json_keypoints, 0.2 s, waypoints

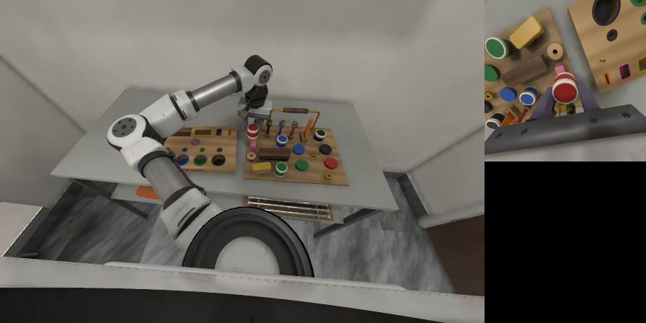R 713 -6 133, 1 0 -100, 17 99 0, 45. Base. Head 4 56. Camera 241 5 592, 56 4 -83, 7 -100 0
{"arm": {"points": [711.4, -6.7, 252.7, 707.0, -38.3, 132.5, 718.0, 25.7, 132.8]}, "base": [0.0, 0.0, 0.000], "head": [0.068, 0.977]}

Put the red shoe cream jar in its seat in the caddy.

{"arm": {"points": [682.3, 89.7, 252.7, 684.1, 59.7, 132.6, 681.3, 120.3, 132.7]}, "base": [0.3, -0.1, -0.001], "head": [0.062, 0.975]}
